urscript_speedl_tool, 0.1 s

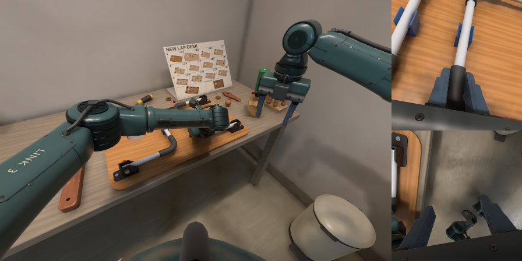R 231 267 384, 0 100 0, 84 0 -55, 68. L -8 410 492, -35 71 61, 86 0 51, 22. Base. Head 0 40. Camera 457, 0 64 77, 100 0 0

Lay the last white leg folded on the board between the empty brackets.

speedl(in_tool([0.000, 0.000, 0.000, 0.00, 0.00, 0.00]), a=5) # right
rq_move(98) # right
speedl(in_tool([-0.007, -0.002, 0.006, 0.02, -0.04, 0.00]), a=5) # left
rq_move(254) # left
set_base([0.000, 0.000, 0.00])
set_head([0.00, 0.00])
